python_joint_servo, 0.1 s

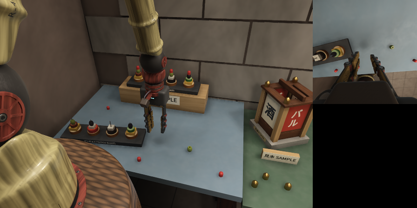R joints 2 28 45 90 3 17 -5, 530 -15 108, 0 1 -100, 1 -100 -1, 38. Torso joints 416. Base. Camera -76 -282 685, 75 32 -58, 36 -93 -5
arm.servo_j([0.040, 0.492, 0.778, 1.570, 0.049, 0.294, -0.096])
arm.gripper.move(0.038)
torso.move(0.416)
base.move(0.000, 0.000, 0.000)

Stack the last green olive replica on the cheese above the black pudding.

arm.servo_j([0.145, 0.538, 0.772, 1.527, 0.018, 0.295, -0.172])
